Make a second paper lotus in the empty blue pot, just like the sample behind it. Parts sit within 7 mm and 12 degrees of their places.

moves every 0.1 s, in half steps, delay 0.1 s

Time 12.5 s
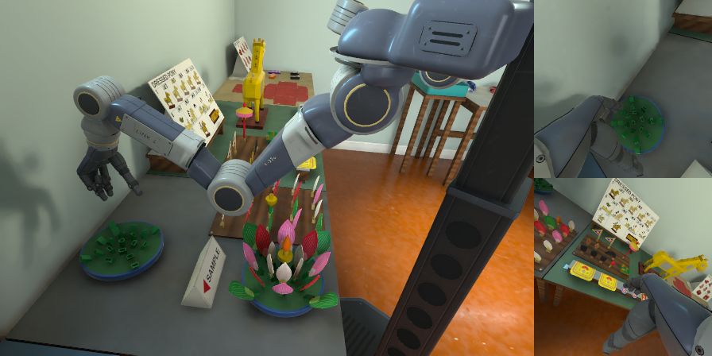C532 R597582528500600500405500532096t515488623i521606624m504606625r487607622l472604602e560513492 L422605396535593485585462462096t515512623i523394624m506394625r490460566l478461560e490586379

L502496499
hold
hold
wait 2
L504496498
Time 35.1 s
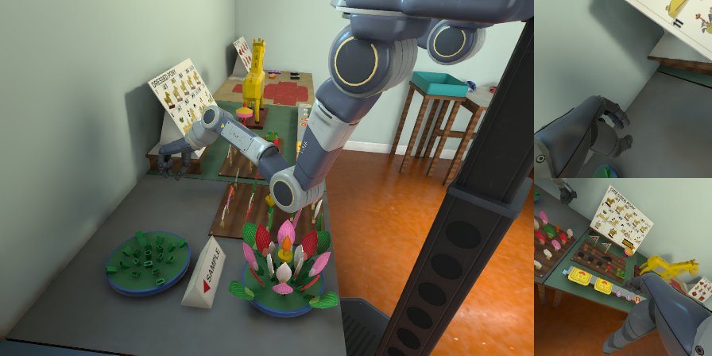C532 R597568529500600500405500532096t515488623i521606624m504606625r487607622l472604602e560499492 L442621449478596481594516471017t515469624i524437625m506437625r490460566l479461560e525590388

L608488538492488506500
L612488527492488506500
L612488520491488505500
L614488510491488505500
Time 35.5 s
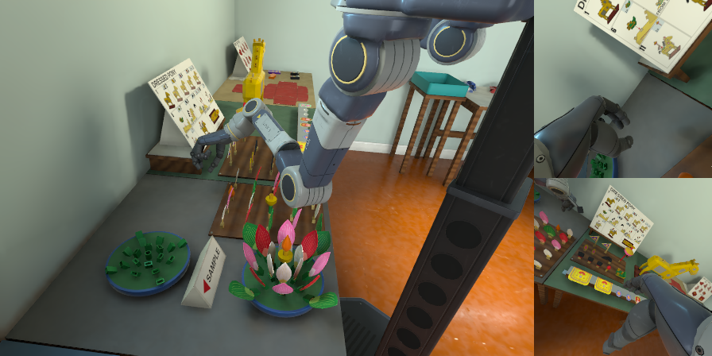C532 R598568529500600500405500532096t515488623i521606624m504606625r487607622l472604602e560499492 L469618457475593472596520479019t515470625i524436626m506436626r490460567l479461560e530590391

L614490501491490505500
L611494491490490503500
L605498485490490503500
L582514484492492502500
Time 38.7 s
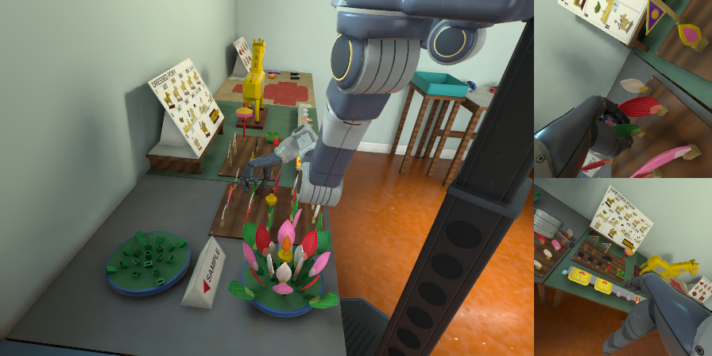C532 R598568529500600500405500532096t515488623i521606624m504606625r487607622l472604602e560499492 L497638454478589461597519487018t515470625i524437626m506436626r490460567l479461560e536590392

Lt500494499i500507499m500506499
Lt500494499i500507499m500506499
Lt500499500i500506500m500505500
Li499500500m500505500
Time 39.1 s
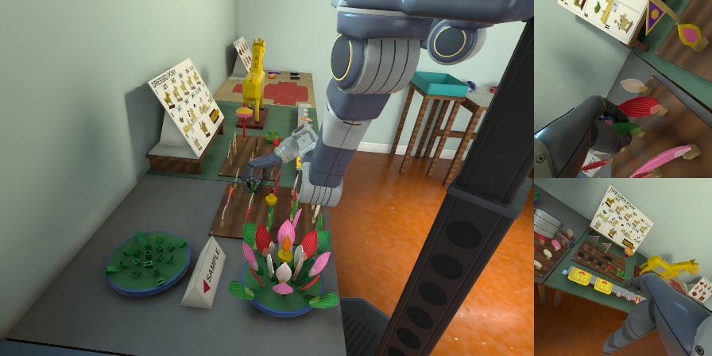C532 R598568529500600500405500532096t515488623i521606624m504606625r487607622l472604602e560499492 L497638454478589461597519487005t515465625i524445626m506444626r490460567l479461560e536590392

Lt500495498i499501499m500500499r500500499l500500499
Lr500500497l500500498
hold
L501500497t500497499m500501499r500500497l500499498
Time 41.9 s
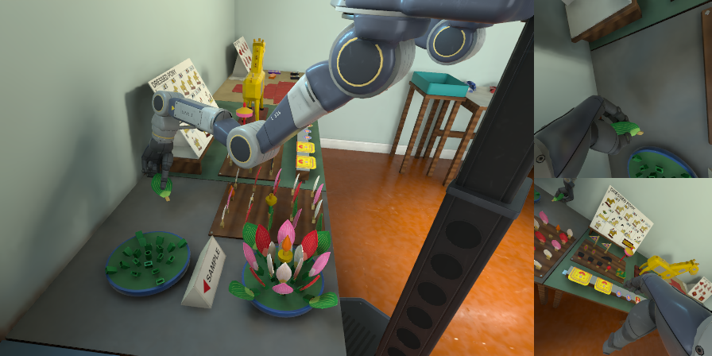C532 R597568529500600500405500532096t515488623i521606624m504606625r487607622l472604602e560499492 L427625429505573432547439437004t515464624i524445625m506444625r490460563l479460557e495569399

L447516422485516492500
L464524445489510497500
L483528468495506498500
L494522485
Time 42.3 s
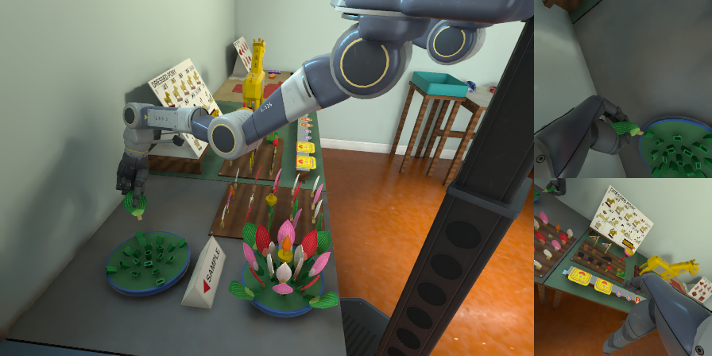C532 R597568528500600500405500532096t515488623i521606624m504606625r487607622l472604602e560499492 L417630414502566425538430439004t515464624i524445625m506444625r490460563l479460557e488563397

L500514496
hold
L503500501
hold
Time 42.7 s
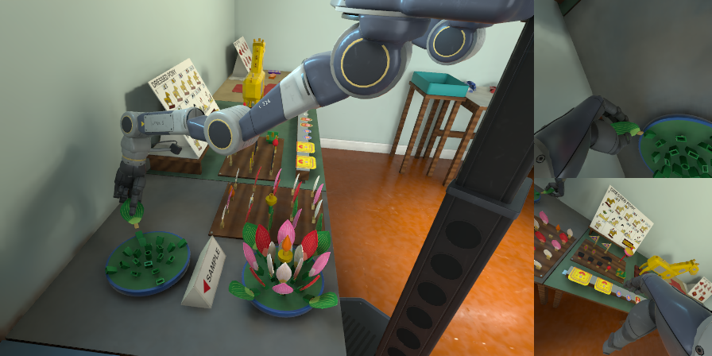C532 R597568529500600500405500532096t515488623i521606624m504606625r487607622l472604602e560499492 L416633413502566425537430439004t515464624i524445625m506444625r490460563l479460557e487562397

hold
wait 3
L505496497
hold
L505498497
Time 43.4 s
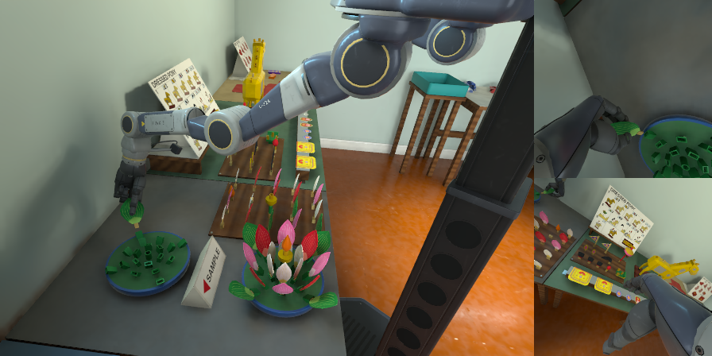C532 R597568529500600500405500532096t515488623i521606624m504606625r487607622l472604602e560499492 L417632413502566425537430439004t515464624i524445625m506444625r490460563l479460557e488563397

hold
hold
L502498495506498499500
L502498490512494498500
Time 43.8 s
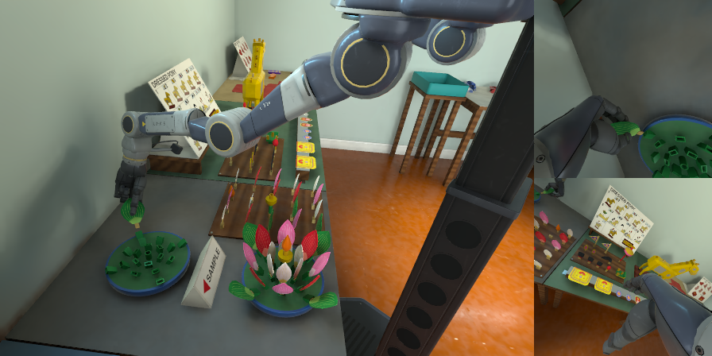C532 R597568529500600500405500532096t515488623i521606624m504606625r487607622l472604602e560499492 L417633413502566425537430439004t515464624i524445625m506444625r490460563l479460557e488564396

L503500489510494497500
L506502490
L509504491
L509506491
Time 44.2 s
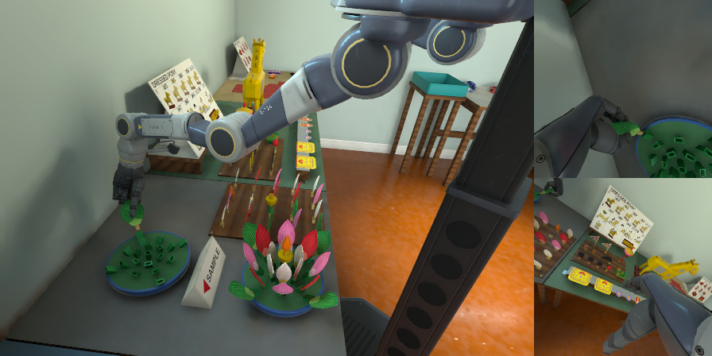C532 R597568528500600500405500532096t515488623i521606624m504606625r487607622l472604602e560499492 L417633411505570429538433436004t515464624i524445625m506444625r490460563l479460557e489566394

L508506489
L509506486
L510506488
L507506492
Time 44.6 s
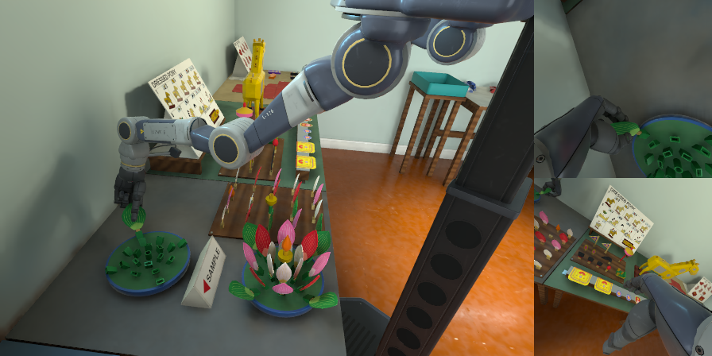C532 R597568528500600500405500532096t515488623i521606624m504606625r487607622l472604602e560499492 L419635409505570429538433436004t515464624i524445625m506444625r490460563l479460557e491569393

L504504495
hold
hold
Lt501498500m500501500
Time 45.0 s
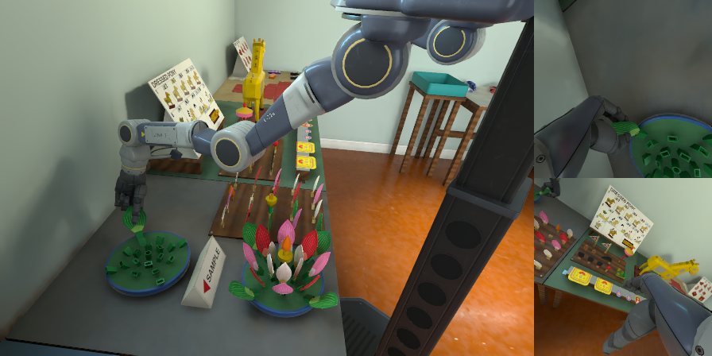C532 R597568529500600500405500532096t515488623i521606624m504606625r487607622l472604602e560499492 L419636409505570429538433436004t515463624i524445625m506444625r490460563l479460557e491569392

Lt500499500i500501500
Lt500501500i500499500m500499500
Lt500502500i500497500m500498500
Lt500503500i500496500m500496500
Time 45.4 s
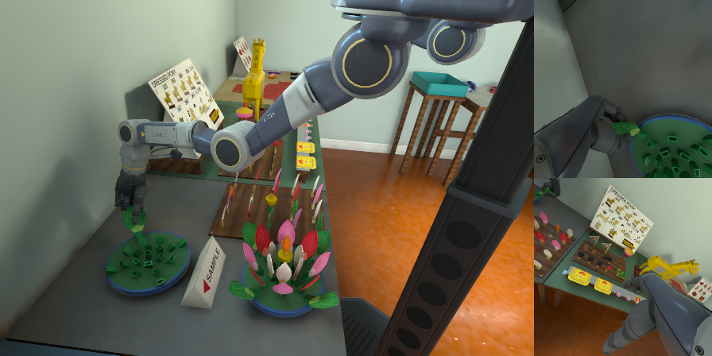C532 R597568529500600500405500532096t515488623i521606624m504606625r487607622l472604602e560499492 L419636409505570429538433436006t514464624i524444626m506443625r490460563l479460557e491569392

Lt500505500i500494500m500495500
Li500494500m500495500r500500502l500500501
Ll500500502
Lr500500502
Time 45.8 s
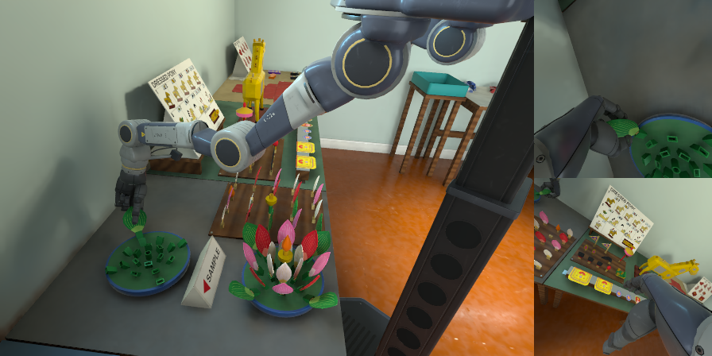C532 R597568529500600500405500532096t515488623i521606624m504606625r487607622l472604602e560499492 L419636409505570429538433436017t514469624i524437625m506438625r490460564l478460557e491569392

Lr500500502
Ll500501501
L507496505
L514492513
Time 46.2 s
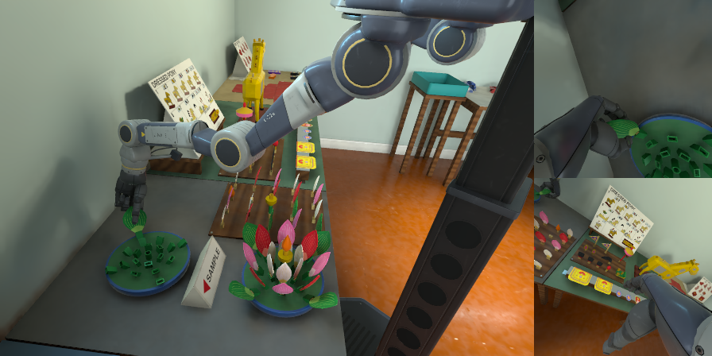C532 R597568528500600500405500532096t515488623i521606624m504606625r487607622l472604602e560499492 L420636409505570429538433436018t514470624i524436625m506437625r490460566l478461559e491569392

L523486526
L529480537
L531470538l501500500
L534458534502498499500
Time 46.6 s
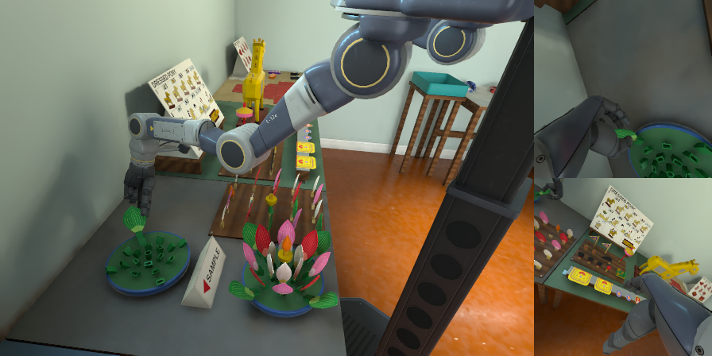C532 R597568529500600500405500532096t515488623i521606624m504606625r487607622l472604602e560499492 L425632416505570429538433436018t514470624i524436625m506437625r490460566l478461559e495571395

L545454537506496499500
L561460542508492498500
L578474549512488496500
L591486556514486497500
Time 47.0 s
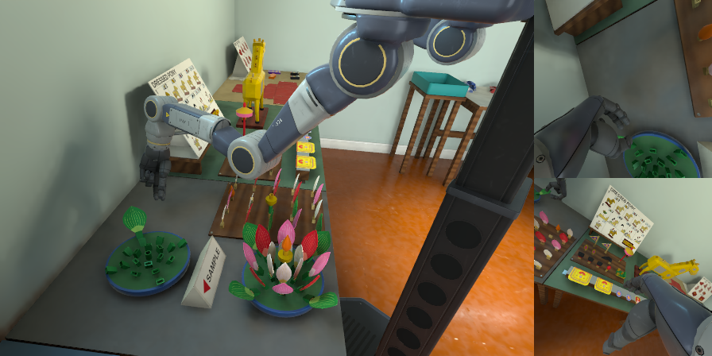C532 R597568529500600500405500532096t515488623i521606624m504606625r487607622l472604602e560499492 L441624428510576435542438434018t514470624i524436625m506437625r490460566l479461559e502577396

L597490559514484497500
L599492558516484496500
L599492554517482498500
L601492550517482498500
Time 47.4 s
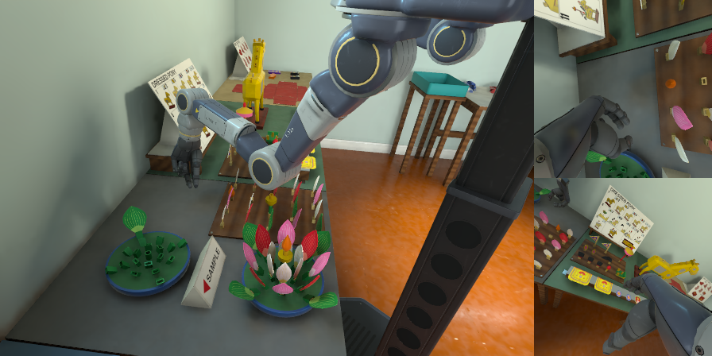C532 R597568529500600500405500532096t515488623i521606624m504606625r487607622l472604602e560499492 L463622441519583447550446432018t514470624i524436625m506437625r490460566l479461559e514583396

L604490547517482498500
L605490544520480499500
L605490539522480499500
L606490534522478499500
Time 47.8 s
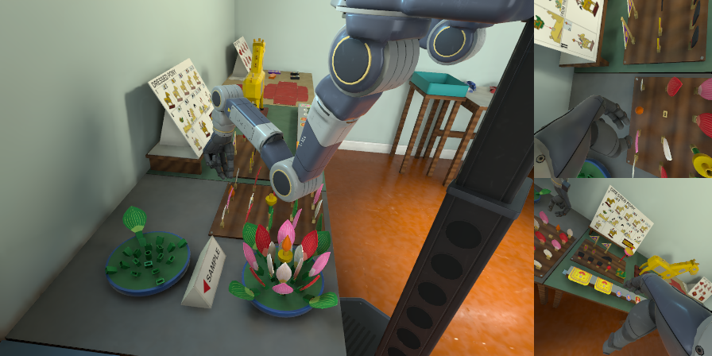C532 R597568529500600500405500532096t515488623i521606624m504606625r487607622l472604602e560499492 L483620451525589461558455432018t514470624i524436625m506437625r490460566l479461559e526589392

L610490528523476501500
L611488521526474502500
L613488508530470505500
L611488491536464508500
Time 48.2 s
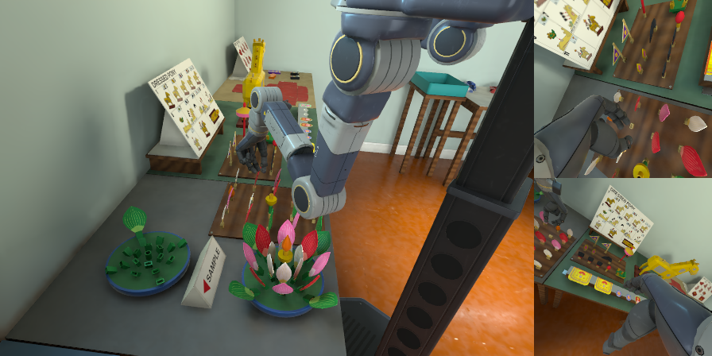C532 R597568529500600500405500532096t515488623i521606624m504606625r487607622l472604602e560499492 L511618456527596489575472439018t514470624i524436625m506437625r490460566l479461559e537593380

L598490464541458512500
L580494437542456516500
L547502414542456519500
L516508398538456521500e544438332
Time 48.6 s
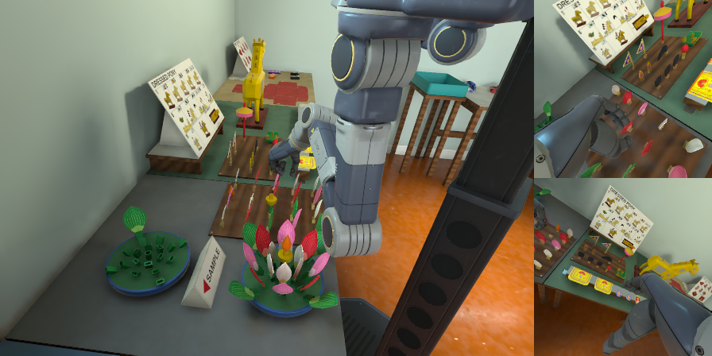C532 R598568529500600500405500532096t515488623i521606624m504606625r487607622l472604602e560499492 L525617445514596523591496459018t514470624i524436625m506437625r490460566l479461559e547590347

L488512393534460521500e545418347
L470516392529464521500e543410373
L460522403524472519500e536420406
L460528420519478515500e527438440
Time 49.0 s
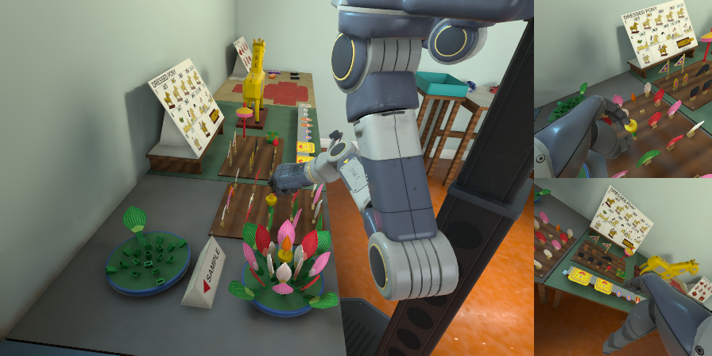C532 R597568528500600500405500532096t515488623i521606624m504606625r487607622l472604602e559499492 L518620424491589545597518485018t514470624i524436625m506437625r490460566l479461559e556572319

L466538445510484506500
L476548472504490500500
L482550491501496497500
L487544498500498496500
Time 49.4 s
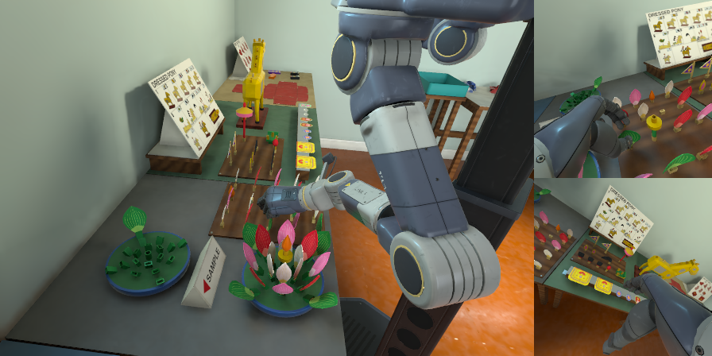C532 R597568529500600500405500532096t515488623i521606624m504606625r487607622l472604602e559499492 L512630417486586548598520494018t514470624i524436625m506437625r490460566l479461559e559569316

L495530498
L499516498
L499506498
hold
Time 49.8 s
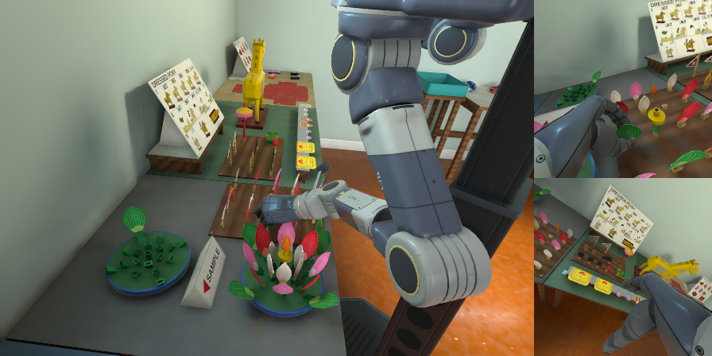C532 R597568529500600500405500532096t515488623i521606624m504606625r487607622l472604602e559499492 L511634417486587548598518494018t514470624i524436625m506437625r490460566l479461559e558570317

L502500499
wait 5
L499500498
hold
hold
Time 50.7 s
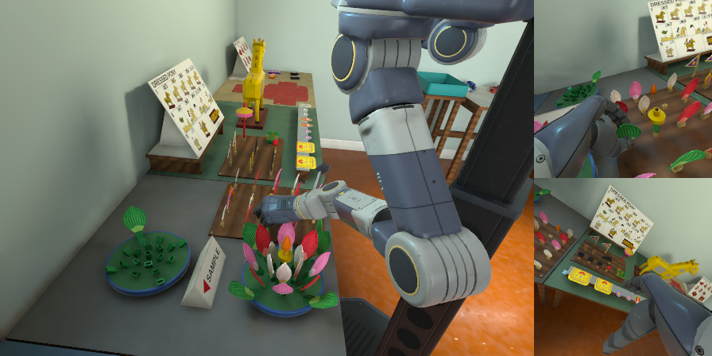C532 R597568529500600500405500532096t515488623i521606624m504606625r487607622l472604602e559499492 L511634417486587548598518494018t514470624i524436625m506437625r490460566l479461559e558570318

hold
Lt501495500i500505500m500504500
hold
Li500506500m500504500
Lt500496500i500506500m500504500
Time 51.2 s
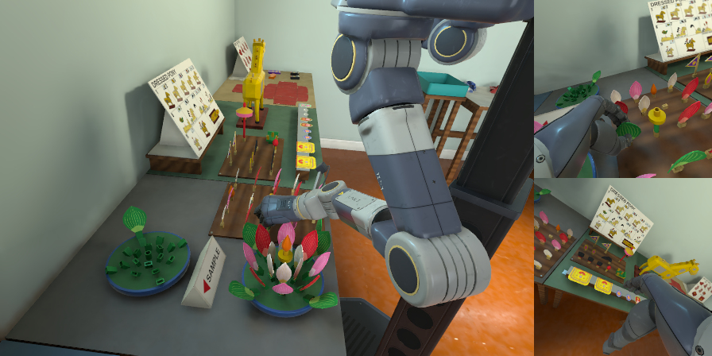C532 R597568529500600500405500532096t515488623i521606624m504606625r487607622l472604602e559499492 L511634417486587548598518494009t515465624i524441626m506441625r490460566l479461559e558570318

Lt500496500i500506500m500504500
Lt500501500i500506499m500504500
Li499501499m500505500
Lm500505500
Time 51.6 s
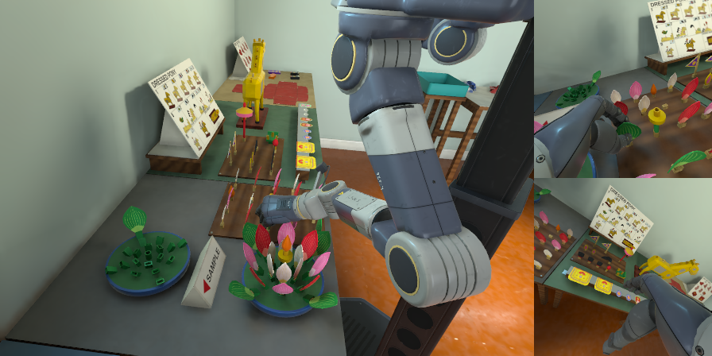C532 R597568529500600500405500532096t515488623i521606624m504606625r487607622l472604602e559499492 L511634417486587548598518494006t515466625i524446626m507445625r490460566l479461559e558570317

Lt500497499i499502500m499500500
Lt500494499i500503500r500500499l500500499
Lm500500499r500500498l500500498
Lr500500497
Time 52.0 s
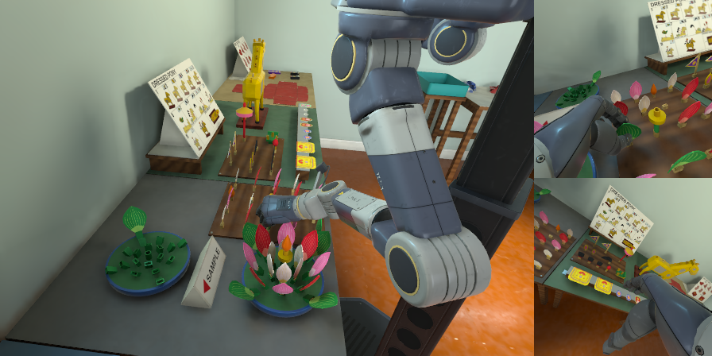C532 R597568529500600500405500532096t515488623i521606624m504606625r487607622l472604602e559499492 L511634417486587548598518494004t515465625i524446626m506445625r490460564l479461558e558570317

L502500499m500502499l500499498
hold
L502496499
L502490499
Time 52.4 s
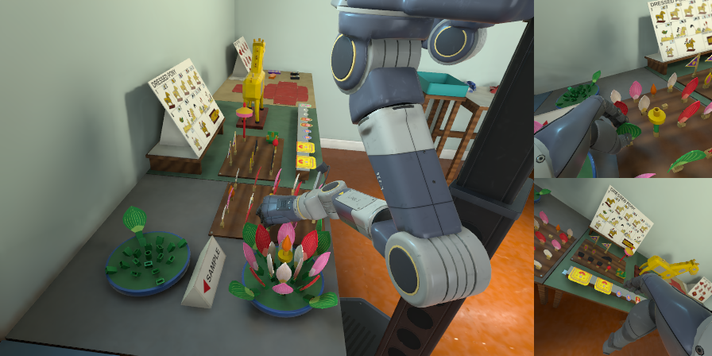C532 R597568529500600500405500532096t515488623i521606624m504606625r487607622l472604602e559499492 L511634417487587548598518494004t515465625i524446626m506445625r490460563l479460557e558570317

L499480498
L499464498
L495442498499498498500e494490489
L481422499498494492500e492494493
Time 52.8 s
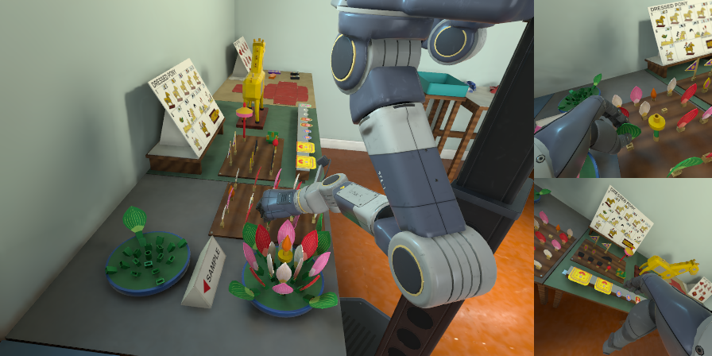C532 R597568529500600500405500532096t515488623i521606624m504606625r487607622l472604602e559499492 L510624417487587547598517496004t515465625i524446626m506445625r490460563l479460557e558568316

L463410499498490488500e491506505
L447406499496486484500e491530525
L431420498495484478500e489556556
L414452496497482472500e488574588
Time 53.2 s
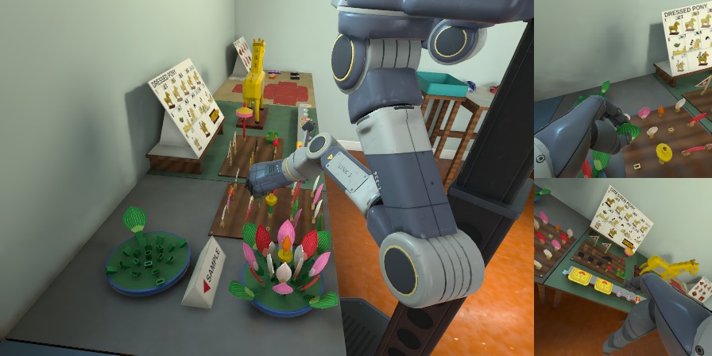C532 R597568529500600500405500532096t515488623i521606624m504606625r487607622l472604602e559499492 L499607416493590544600505505004t515465625i524446626m506445625r490460563l479460557e556575321

L401482493498480471500e489580615
L391506487500478470500e485574635
L387518479501478472500
L385522471502480474500
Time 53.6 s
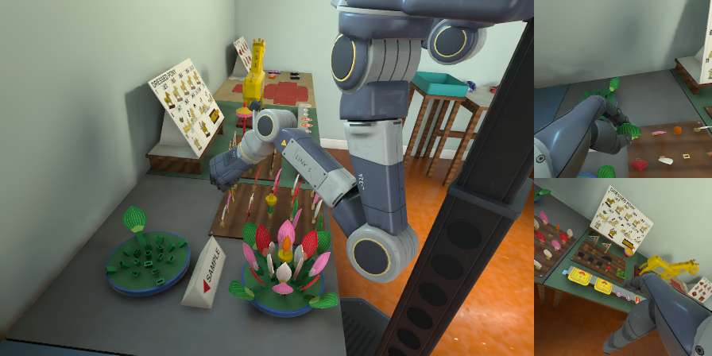C532 R597568529500600500405500532096t515488623i521606624m504606625r487607622l472604602e559499492 L473608413508589544595480522004t515465625i524446626m506445625r490460563l479460557e553590350

L386522465503480476500
L390522459506482477500
L391522452507482478500
L393520444506482481500
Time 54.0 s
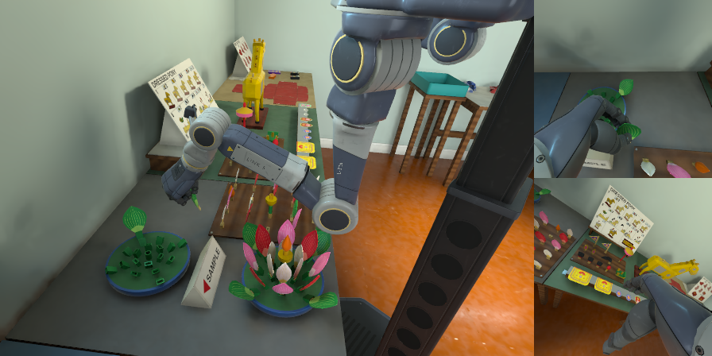C532 R597568529500600500405500532096t515488623i521606624m504606625r487607622l472604602e560499492 L452612406518585550587463532004t515465625i524446626m506445625r490460563l479460557e537592384

L396518437507482483500
L400518431507482483500
L403520425507482483500
L408520417507484483500
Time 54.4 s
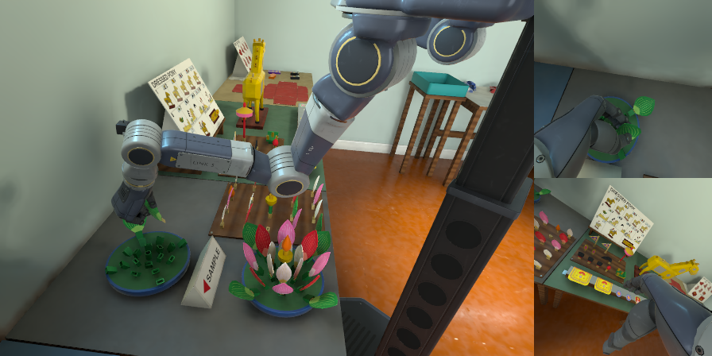C532 R597568529500600500405500532096t515488623i521606624m504606625r487607622l472604602e560499492 L430616392523578559576448539004t515465625i524446626m506445625r490460563l479460557e510582395

L415520412508484485500
L421520406509482486500
L431522408509484486500
L444524416507486487500
